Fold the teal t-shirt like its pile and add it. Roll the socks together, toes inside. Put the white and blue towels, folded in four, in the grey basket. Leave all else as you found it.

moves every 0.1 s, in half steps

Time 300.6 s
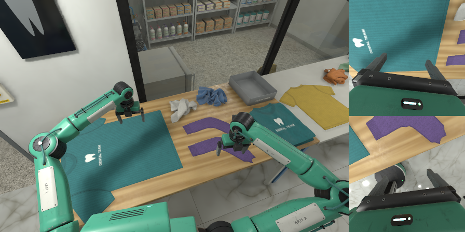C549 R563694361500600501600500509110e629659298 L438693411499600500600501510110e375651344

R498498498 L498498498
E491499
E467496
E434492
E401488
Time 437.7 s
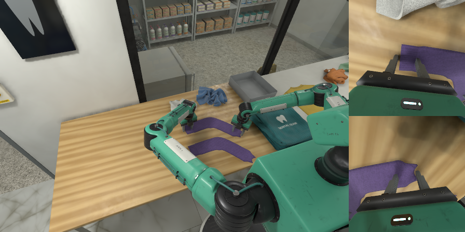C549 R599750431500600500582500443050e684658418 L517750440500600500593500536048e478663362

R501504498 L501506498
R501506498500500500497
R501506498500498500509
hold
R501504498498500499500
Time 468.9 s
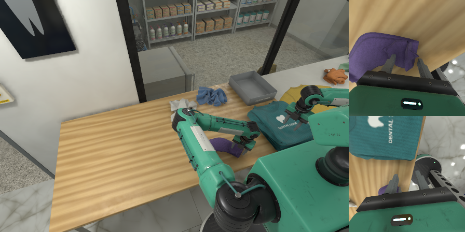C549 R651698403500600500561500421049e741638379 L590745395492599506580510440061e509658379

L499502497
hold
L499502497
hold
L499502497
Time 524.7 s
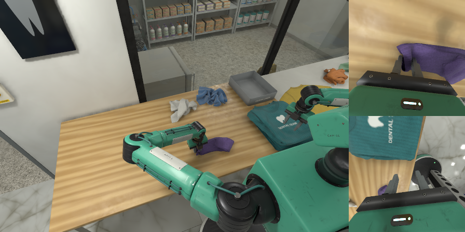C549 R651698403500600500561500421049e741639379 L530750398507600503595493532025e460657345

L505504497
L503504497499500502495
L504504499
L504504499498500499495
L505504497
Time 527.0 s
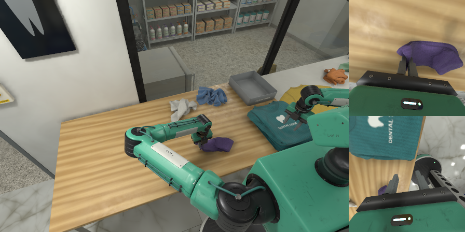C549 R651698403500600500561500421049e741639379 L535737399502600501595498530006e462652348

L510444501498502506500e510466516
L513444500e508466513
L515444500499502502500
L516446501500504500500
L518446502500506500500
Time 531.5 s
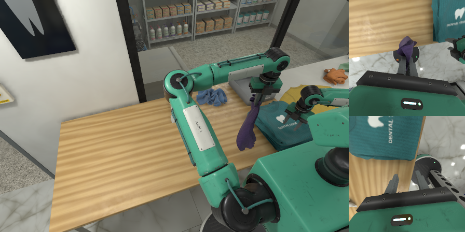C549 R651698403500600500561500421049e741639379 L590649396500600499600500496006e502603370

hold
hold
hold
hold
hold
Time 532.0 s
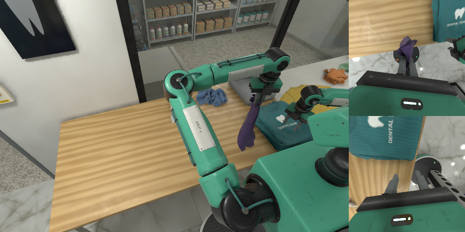C549 R651698403500600500561500421049e741639379 L590649397500600499600500496006e502603370

hold
hold
hold
hold
hold
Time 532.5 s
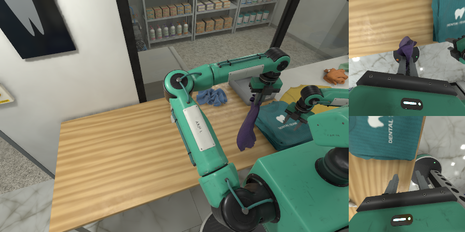C549 R651698403500600500561500421049e741639379 L590649397500600499600500496006e502603370

hold
hold
hold
hold
hold
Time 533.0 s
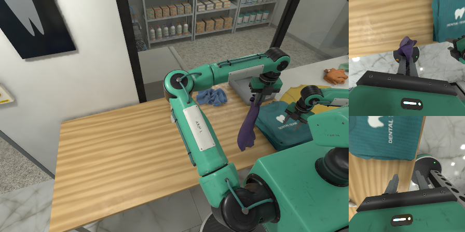C549 R651698403500600500561500421049e741639379 L590649397500600499600500496006e502603370

hold
hold
hold
hold
hold
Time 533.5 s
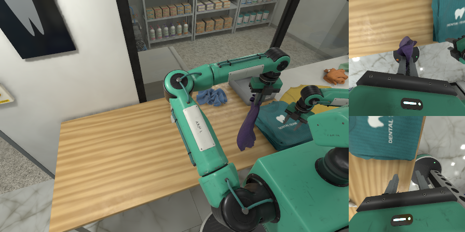C549 R651698403500600500561500421049e741639379 L590649397500600499600500496006e502603370

hold
hold
hold
hold
hold
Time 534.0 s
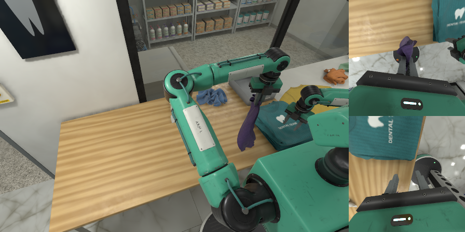C549 R651698403500600500561500421049e741639379 L590649397500600499600500496006e502603370

hold
hold
hold
hold
hold
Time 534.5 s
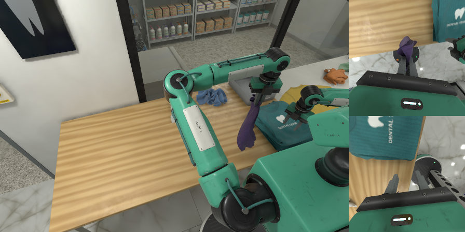C549 R651698403500600500561500421049e741639379 L590649397500600499600500496006e502603370

hold
hold
L499506497501500498500
L499516497501500496500
L497526497501500496500
L495532496502500494500
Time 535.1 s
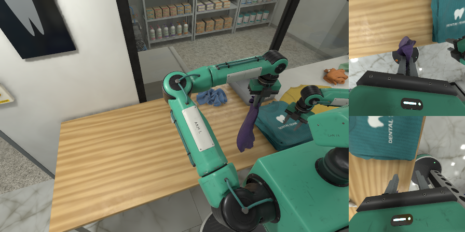C549 R651698403500600500561500421049e741639379 L590653397502600500600498496006e501606370

L494540498500500494500e482524503
L490544499501500492500
L488544498501500492500
L486542498501500492500
L482540498501500492500
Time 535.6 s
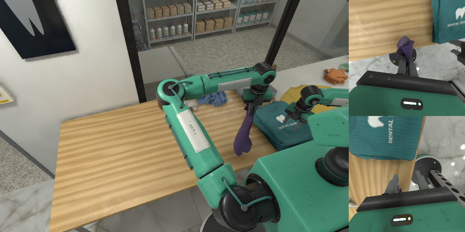C549 R651698403500600500561500421049e741638379 L588664397508600500600492496006e494614370

L477536499501500492500
L471534499501500492500
L467534498501500492500
L463532499499500491500
L462532501498500493500
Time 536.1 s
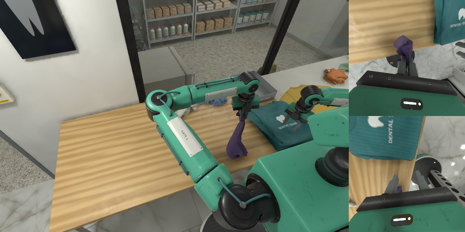C549 R651698403500600500561500421049e741638379 L580675397516599500599484496006e483623366

L462532501500500494500e461526477
L462532501501500492500
L463530499501500492500
L465532499500498494500
L464532501500498494500
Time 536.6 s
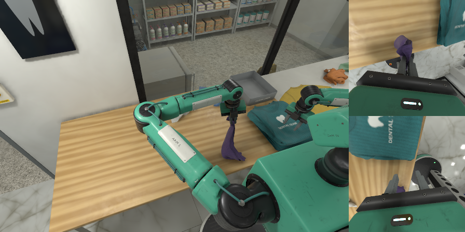C549 R651698403500600500561500421049e741639379 L570684398523597500597477497006e473631360

L464532501500498494500
L463530499502498494500
L465530499500498494500
L464530501500498494500
L464532501500498494500
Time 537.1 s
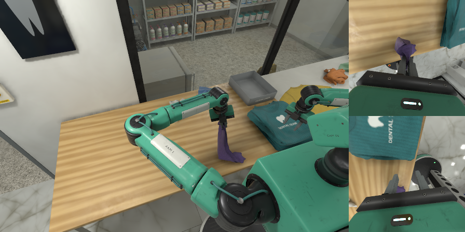C549 R651698403500600500561500421049e741639379 L560693399529596500596471498006e464639352

L465532499e477520474
L465530499500498494500e479520472
L464530501500498494500e474520469
L462532501500498494500
L465530499502498494500
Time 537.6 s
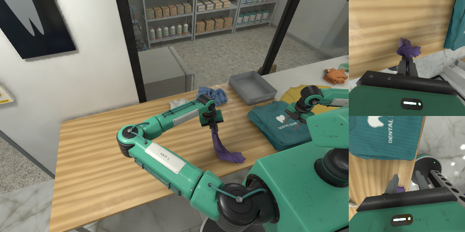C549 R651698403500600500561500421049e741639379 L551702400534594500594466500006e458645344

L465530499501496496500
L465532499501494496500
L464532501501494496500
L464532501499494496500
L464532501499494496500
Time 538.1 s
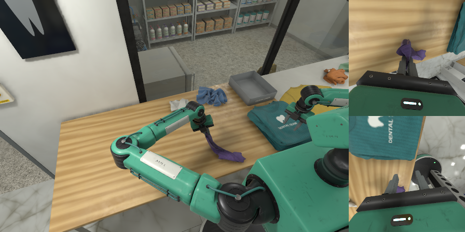C549 R651698403500600500561500421049e741639379 L542710400537593502593462503006e453651336

L465532499501494496500
L465530499501494496500
L468526500501496496500
L475522500501496496500
L482516498e495504488
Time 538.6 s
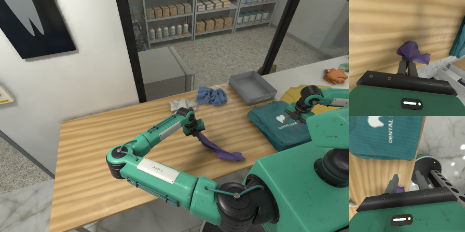C549 R651698403500600500561500421049e741639379 L532720401541591505591458508006e450655329

L485510500501498498500e499500496
L492506499
hold
L501498498
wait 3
L501498498
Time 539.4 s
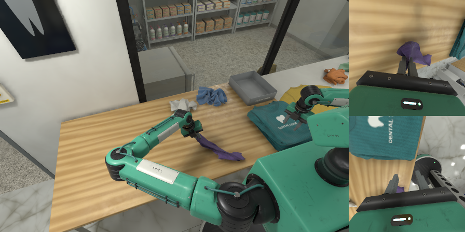C549 R651698403500600500561500421049e741639379 L530721401542591505590458509006e449655328

L503498499
hold
hold
hold
R490498493500496500500
R476500488500490500500
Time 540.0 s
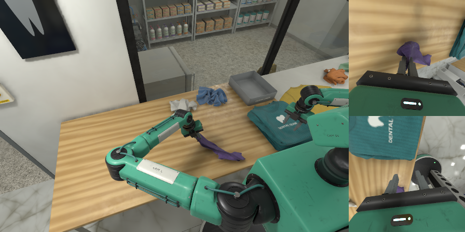C549 R651698403500600500562500421049e741639380 L531721401542591505590458509006e449655328

R463500484500484500500
R451502482502480501500
R440506477502476501500
R434508475499474502500
R436512476499472502500e439494560
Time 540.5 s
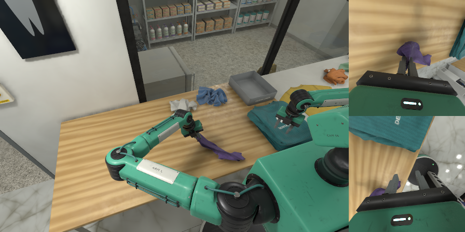C549 R636700398499600500576501435049e730638393 L531721401542591505590458509006e449655328

R436516476501470503497e433494559
R440518477501470503500
R442520477499472502500
R445524481502472501500
R447526481501470503500
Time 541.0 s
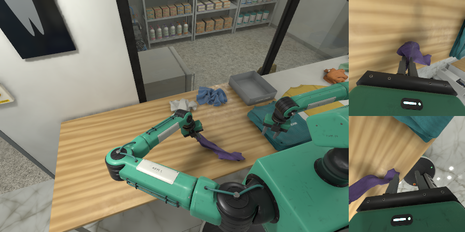C549 R620706392498600501591502459046e711638408 L531721401542591505590458509006e449655328

R451528482499470502500
R454530481499472502497
R457532484501472503500
R459534483501470503500e449514522
R462534486501470503500
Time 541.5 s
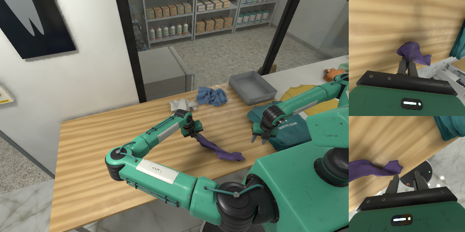C549 R607715388497600500599503486046e696643416 L531721401542591505590458509006e449655328

R464536487501472503500
R468544490499474502500
R469550492501474504500
R470560495500476506500
R473566498499476504500
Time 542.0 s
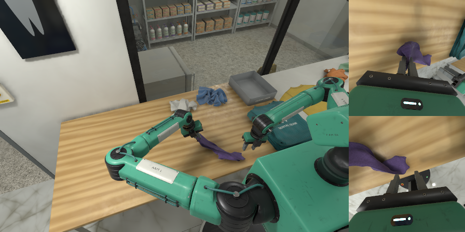C549 R597728386494600499599506511043e685651419 L531721401542591505590458509006e449655328

R477564499499478504500
R482556498501482504500
R488542498501486504500
R494530500499490502500e489512501
R497514501e493502502
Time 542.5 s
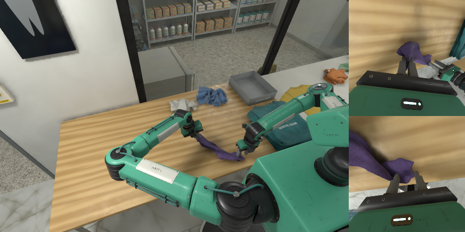C549 R593742386492600497596508527043e680659419 L531721401542591505590458509006e449655328

Re497500501
hold
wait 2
R501498498
hold
R503498499
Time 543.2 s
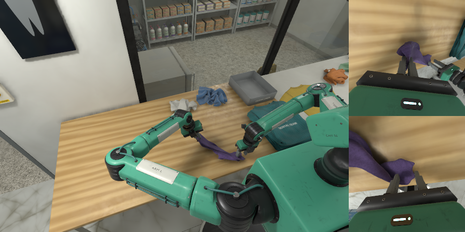C549 R592743386492600497596509527043e679659420 L531721401542591505590458509006e449655328

hold
hold
hold
R503500499 L503492497500498500500
R504498499 L508488494499496502500
R508498501 L512482489499496504500
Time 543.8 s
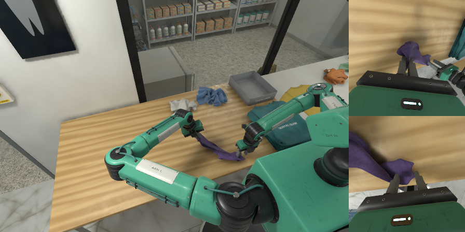C549 R593743386492600497596508527043e680659419 L531720400541591505590458511006e449655328

R510498501 L517476486498496506500
R510496501 L520472483498494506500
R512496502 L522470482498492506500
R512496502 L523468480498490508500
R512496502 L524466478498492508500
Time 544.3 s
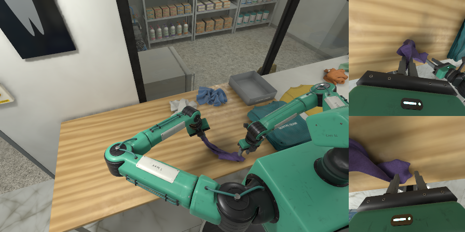C549 R596742387492600497596509527043e683658419 L537712396535593506592464518006e450650330

R512496502 L526468479498492506500
R514496502 L523470480498492508500
R514496502 L524470478498492508500e510478520
R513496500 L524470476498492508500e510474520
R513496500502500501500 L524472476498492506500
